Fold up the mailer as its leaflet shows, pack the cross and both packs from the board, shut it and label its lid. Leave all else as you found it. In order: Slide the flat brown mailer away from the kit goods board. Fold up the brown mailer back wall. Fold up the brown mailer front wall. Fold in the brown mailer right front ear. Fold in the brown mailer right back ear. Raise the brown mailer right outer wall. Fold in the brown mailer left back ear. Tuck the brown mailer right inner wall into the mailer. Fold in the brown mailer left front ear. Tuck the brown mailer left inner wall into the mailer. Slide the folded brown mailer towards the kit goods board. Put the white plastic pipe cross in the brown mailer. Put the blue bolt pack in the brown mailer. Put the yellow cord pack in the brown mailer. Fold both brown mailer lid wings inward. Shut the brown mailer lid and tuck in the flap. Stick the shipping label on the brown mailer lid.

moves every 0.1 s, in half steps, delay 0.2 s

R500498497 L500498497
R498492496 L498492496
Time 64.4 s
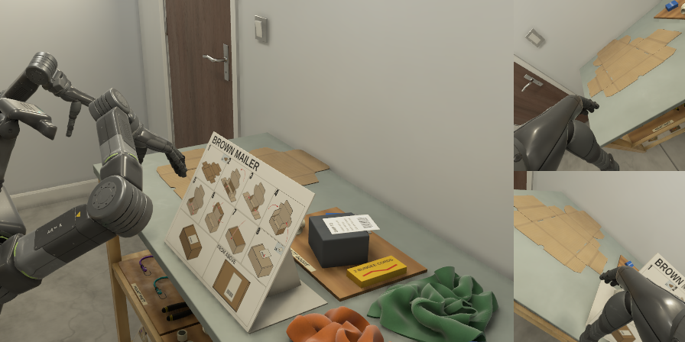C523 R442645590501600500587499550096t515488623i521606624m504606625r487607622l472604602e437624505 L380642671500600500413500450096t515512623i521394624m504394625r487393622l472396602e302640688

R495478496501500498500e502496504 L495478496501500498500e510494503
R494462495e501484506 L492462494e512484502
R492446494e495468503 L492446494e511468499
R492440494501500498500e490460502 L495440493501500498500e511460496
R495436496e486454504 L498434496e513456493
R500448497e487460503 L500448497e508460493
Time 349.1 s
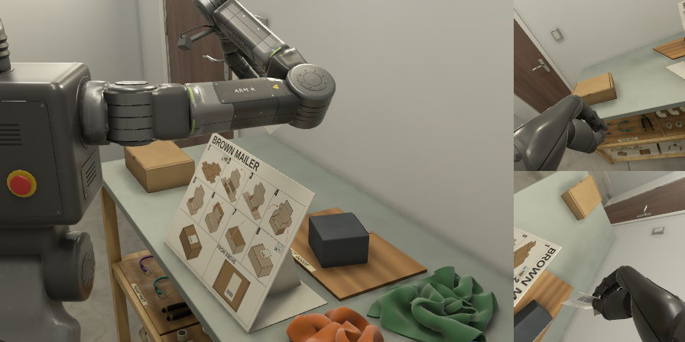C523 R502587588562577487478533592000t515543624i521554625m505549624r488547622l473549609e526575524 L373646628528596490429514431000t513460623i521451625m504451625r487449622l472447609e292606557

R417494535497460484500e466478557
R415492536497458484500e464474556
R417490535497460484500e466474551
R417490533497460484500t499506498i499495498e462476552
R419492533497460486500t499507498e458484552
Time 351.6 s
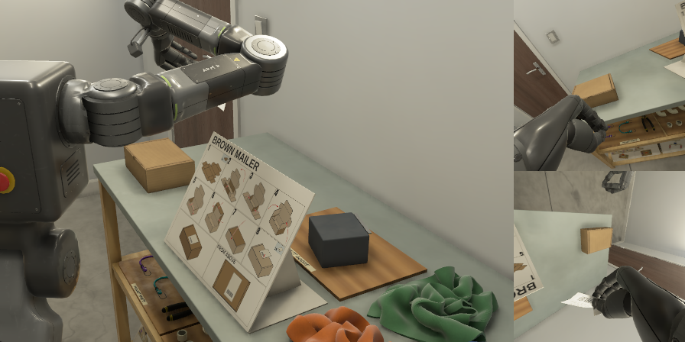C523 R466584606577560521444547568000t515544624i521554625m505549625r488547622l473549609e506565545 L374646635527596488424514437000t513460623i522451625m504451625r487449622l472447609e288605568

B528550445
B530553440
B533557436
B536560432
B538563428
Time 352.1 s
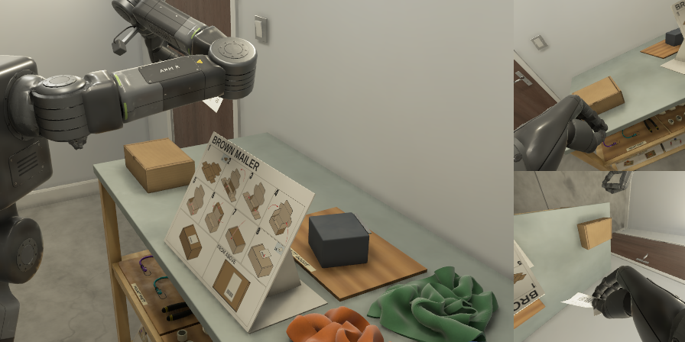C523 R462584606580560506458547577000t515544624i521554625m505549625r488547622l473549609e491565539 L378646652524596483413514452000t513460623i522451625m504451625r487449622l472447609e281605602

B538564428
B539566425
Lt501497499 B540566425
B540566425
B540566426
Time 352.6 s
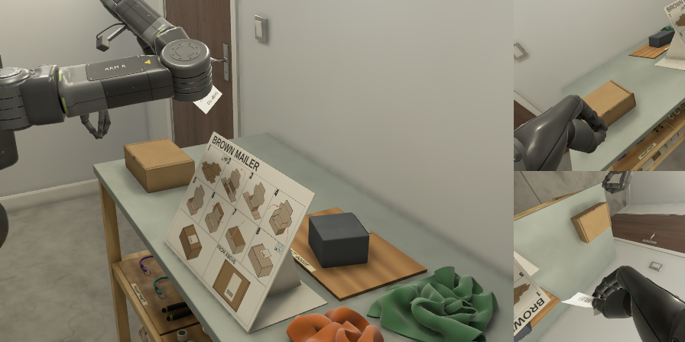C523 R459584608579560488477547585000t515544624i521554625m505549625r488547622l473549609e470566535 L387646672520596478404514474000t513460623i522451625m504451625r487449622l472447609e282605649

B538564427
B537562430
B535560433
B533557436
B531554439
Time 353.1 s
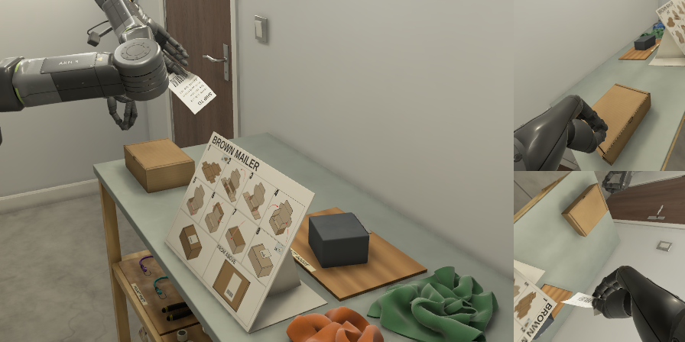C523 R455584611572560466502548588000t515544624i521554625m505549625r488547622l473549609e447565537 L404646692513596473401514502000t513460623i522451625m504451625r487449622l472447609e295605696

B528549445
B525544451
B522539456
B519534462
B516528469
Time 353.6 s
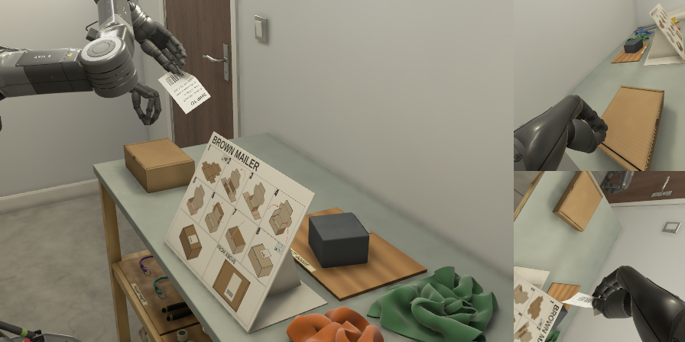C523 R453584613564560452519548586000t515544624i521554625m505549625r488547622l473549609e430565543 L419646703507596471403514521000t513460623i522451625m504451625r487449622l472447609e314605729

B512522476
B508515483
B504509490
hold
Ri499497499
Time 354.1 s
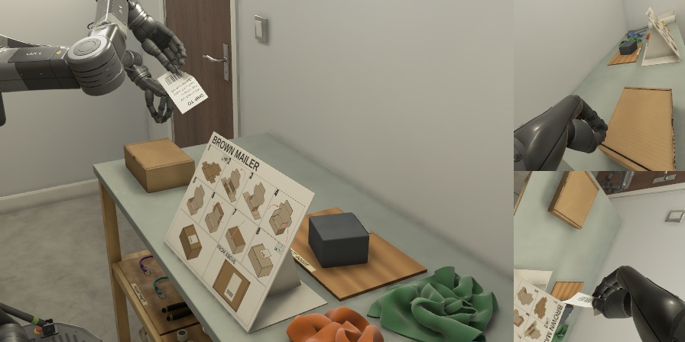C523 R453584614560560447527548584000t515544624i521554625m505549625r488547622l473549609e422565547 L427646707505596471406514530000t513460623i522451625m504451625r487449622l472447609e326605744

hold
hold
R499498502
hold
hold
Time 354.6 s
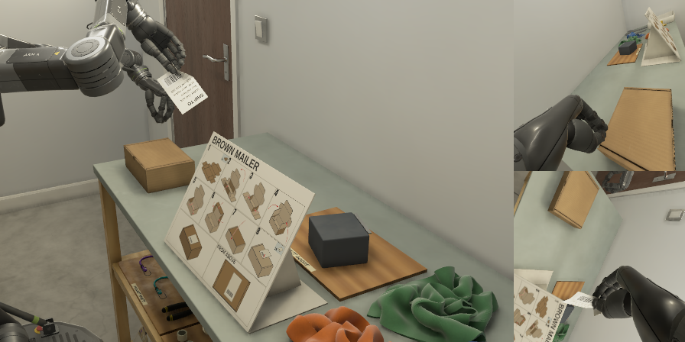C523 R452584613559560447527547584000t515544624i521554625m505549625r488547622l473549609e422565547 L427646707504596471406514530000t513460623i522451625m504451625r487449622l472447609e327605745

hold
hold
R490514517495486502500
R481530535487474505500
R473542547481464507500
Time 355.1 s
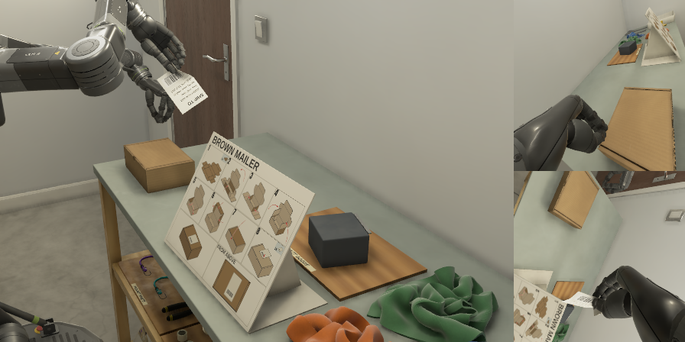C523 R452584614559560447527548584000t515544624i521554625m505549625r488547622l473549609e422565547 L427646707504596471406514530000t514460623i522451625m504451625r487449622l472447609e327605745

R472540549483462507500
R473540547483462507500
R474540545482462509500
R474540545482464509500
R476540546483464507500
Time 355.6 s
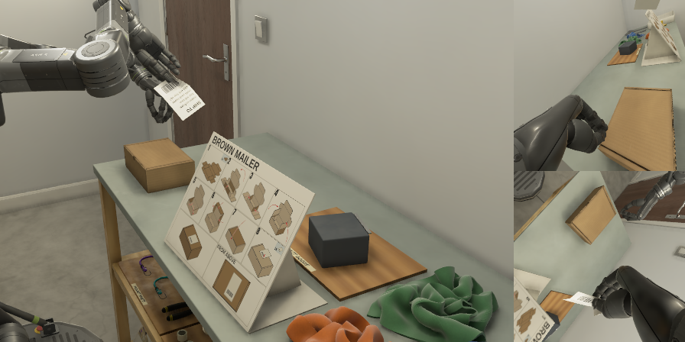C523 R448592624569557456503559581000t515544624i521554625m505549625r488547622l473549609e424568553 L427646707504596471406514530000t514460623i522451625m504451625r487449622l472447609e327605745

R475540548483462507500
R476540546483462507500
R475540543483464507500
R474540545486462507500
R474542545487462505500
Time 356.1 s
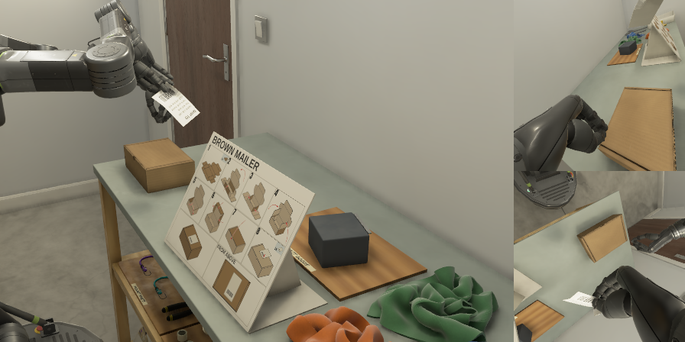C523 R442603637577557471473570566000t515544624i521554625m505549625r488547622l473549609e426571562 L427646707504596471406514530000t514460623i522451625m504451625r487449622l472447609e327605745

R477544544487462505500i500495498
R477544544488460506500
R477544544488460506500t498505498e501512534
R477546542491460505500i500496499
R477546544492460503500
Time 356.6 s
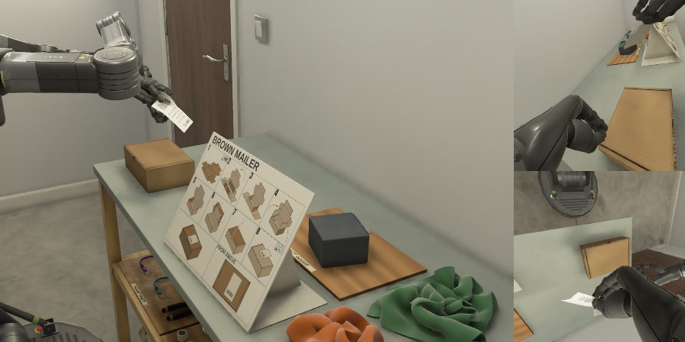C523 R437614649581558490452575546000t515544624i521554625m505549625r488547622l473549609e427575571 L427646707504596471406514530000t514460623i522451625m504451625r487449622l472447609e327605745

R477546544494460504500m500497498
R477546544491460505500
R477546542491460505500
R479546543491458505500
R477548542494458504500
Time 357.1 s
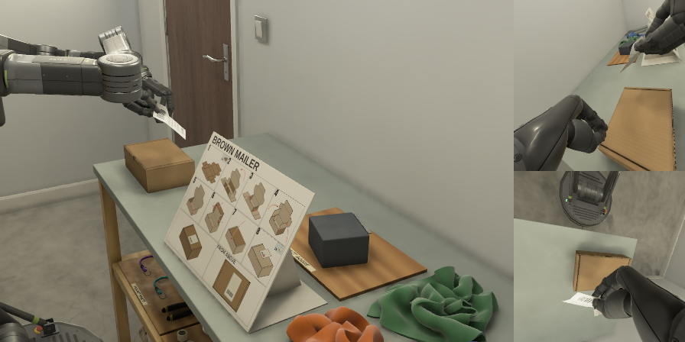C523 R432625660579561511439576522000t515544624i522554625m504549624r488547622l473549609e427580578 L427646707504596471406514530000t514460623i522451625m504451625r487449622l472447609e327605745

R479548543494458504500m500498499
R479548543494460504500
R480544541492462503500
R486528529495474502500
hold
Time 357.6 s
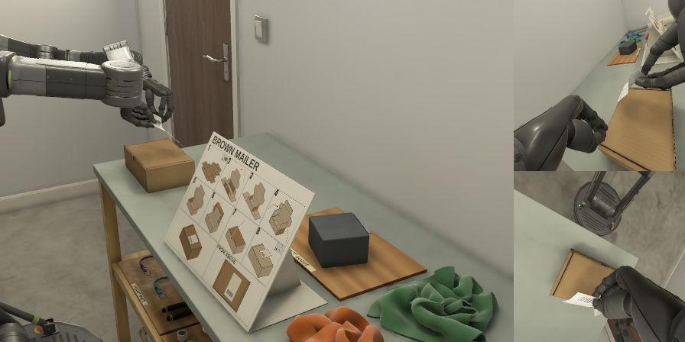C523 R427637672569564532433574495000t515544624i522554625m504549624r488547622l473549609e426585586 L427646707504596471406514530000t514460623i522451625m504451625r487449622l472447609e327605745

hold
hold
hold
hold
Lt501497500
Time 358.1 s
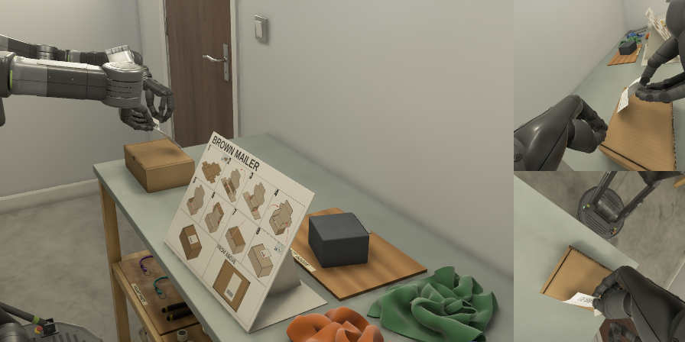C523 R425640675566566537434574488000t515544624i522554625m504549624r488547622l473549609e425587589 L427646707504596471406514530000t514460623i522451625m504451625r487449622l472447609e327605745

R500498496t500504499 Li500499500
hold
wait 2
R491498500508510497500
R486504502513520495500
R487518500512518494500 Li500498500
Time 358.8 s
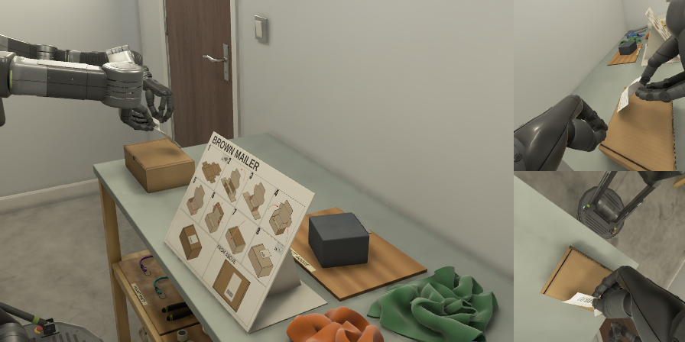C523 R426640675566566537434574488000t515544624i522554625m504549624r488547622l473549609e425587589 L427646707504596471406514530000t514460624i522451625m504450625r487449622l472447609e327605745

R490532497
R491542496
R489544495
R486544491
R483542490
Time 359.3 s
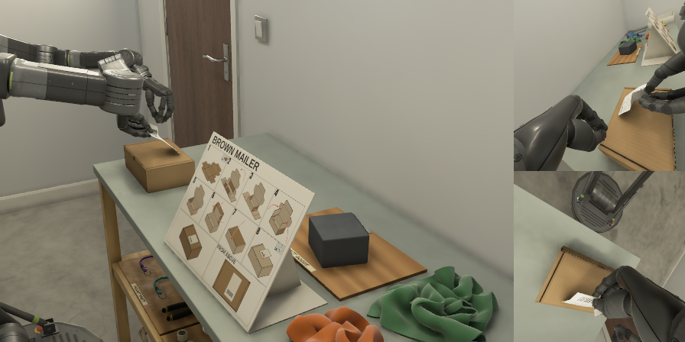C523 R423646675571561534435576499000t515544624i522554625m504549624r488547622l473549609e424591589 L427646707504596471406514530000t514460624i521451625m504450625r487449622l472447609e327605745

R481542489
R484540488
R488526492 Li501498500
hold
hold
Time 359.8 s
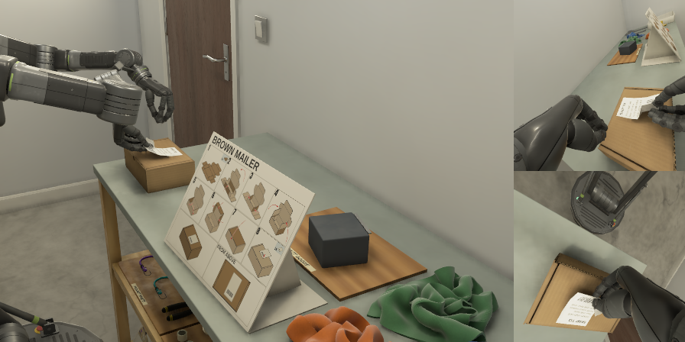C523 R420656673571561534435576499000t515544624i522554625m504549624r488547622l473549609e423597588 L427646707504596471406514530000t514460624i521451625m504450625r487449622l472447609e327605745

hold
L510508460503502499500
R499498497500502500500 L521518424505504498500
L530526395505506498500
L530524399505506498500t500498498
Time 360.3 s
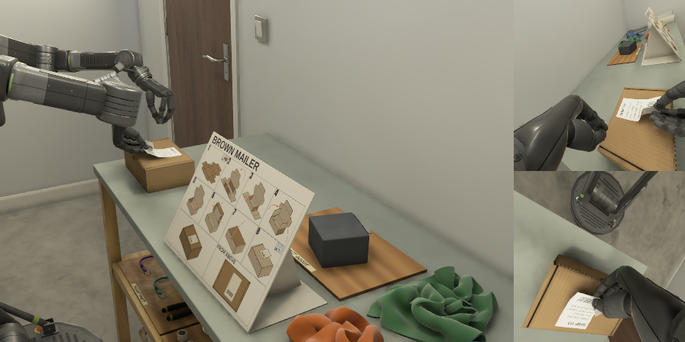C523 R419657673571561534435576499000t515543624i522554625m504549624r488547622l473549609e423598588 L428647704505596472406514531000t514460624i522451625m504450625r487449622l472447609e327606745

L527526407505506498500
L522528417505506498500t500498499
L515532441
L507534461e517512479
L502538483501500498500
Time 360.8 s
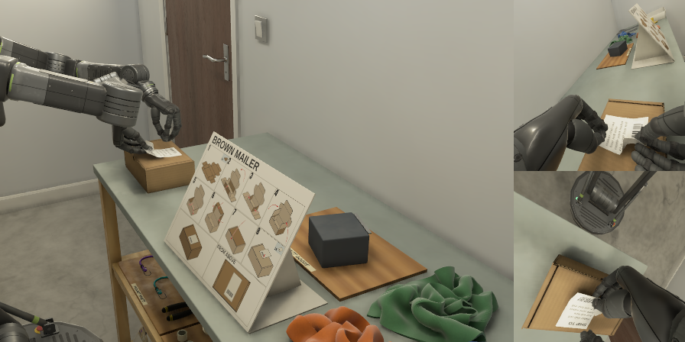C523 R419657673571561534435576499000t515544624i522554625m504549624r488547622l473549609e423598588 L435654682504597475408513537000t513460623i522452625m504450625r487449622l472447609e339611736

L496538494
L496526498
hold
L496512500
hold
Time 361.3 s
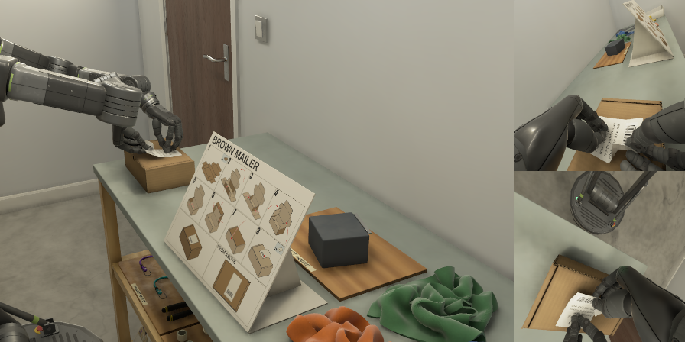C523 R419657673572561534435576499000t515543624i522554625m504549624r488547622l473549609e423598588 L436660679506597476408515537000t513460623i522452625m505451624r487449622l472447609e341613732

hold
Rt500502499i500498499m500499499 Lt502484494i499505497m500502499
Rt499500500i500499500m500499500 Lt504471487i498512494m500506497
Rt500499500i500501500m500501500r500501500l500501500 Lt505467483i498515492m500507496
Rt500498500i500502500m500502500r500502500l500502500 Li497513493
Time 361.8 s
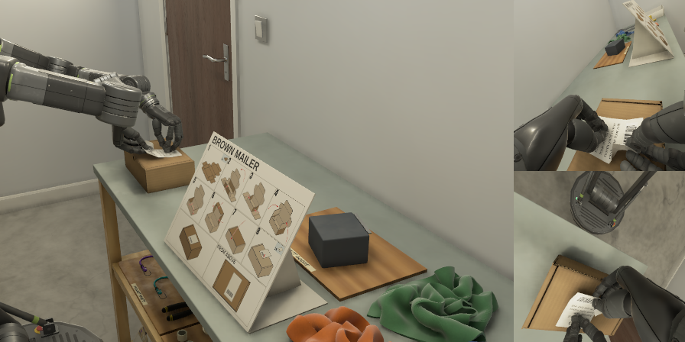C523 R419657673571561534435576499000t515543624i522554625m504549624r488547622l473549609e423598588 L436661678506597476408515537000t513459623i522453625m504452624r487450621l472447609e341614732

Rt500497500i500503500m500503500r500503500l500503500 Lt506472485
Rt500497500i500503500m500504500r500504500l500504500 Lt507474486i499513493
Rt500491500i500508500m500512501r500512500l499511500
Rt500490500i499509500m500515501l499514500 Lt508474486i499514493
Rm500514500r500508499l500511500 Lt506481490i500509495m502507497
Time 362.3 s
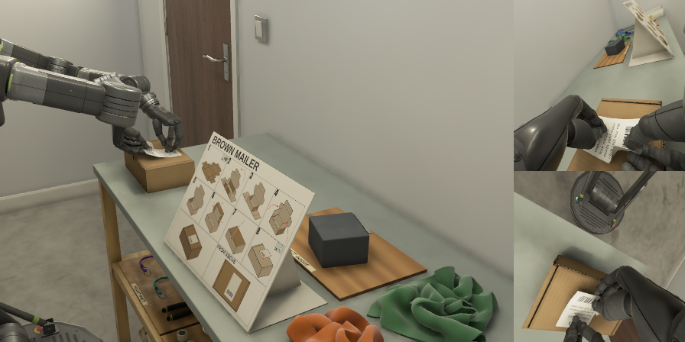C523 R419657673571561534435576499000t515540624i522558626m504552624r488550622l473552609e423598588 L436661678506597476408515537000t511452621i520454624m503450624r487449621l472447609e341614732

Rt500495500i499505500m500508500r500507500l500506500 Lt504490495i500505498m501504499
Rm500499500 Lt502498498i499500500m501501500
Rt500499500l500501500 Lt500506501i499496502m500499501
Lt500505501m500499502
Lt500504501i501498501
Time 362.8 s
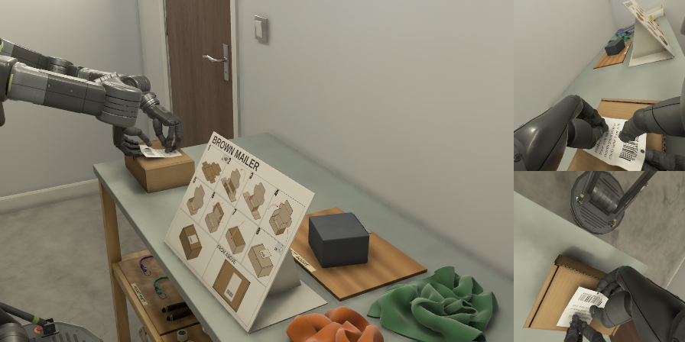C523 R420657672572561533435576499021t515530624i521567625m504566625r488564622l472566609e423598588 L436661679506597476408515537000t513452621i523452625m503450624r488450621l472447609e341614732

hold
Lt500503501m499498502
hold
Ri500498500 Lt500504501i501498501
Ri500496500 Lt500504500
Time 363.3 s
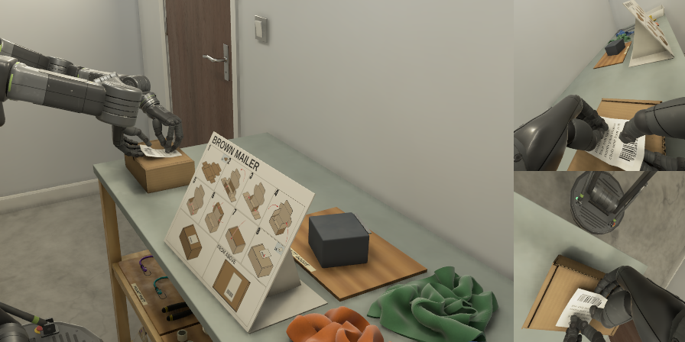C523 R419657673571561534435576499021t515530624i521568626m504564625r488564622l473566609e423598588 L436661678506597476408515537000t513454621i523451625m503451624r487450621l472447609e341614732

Lm499497502
R500498500
hold
hold
R484490492
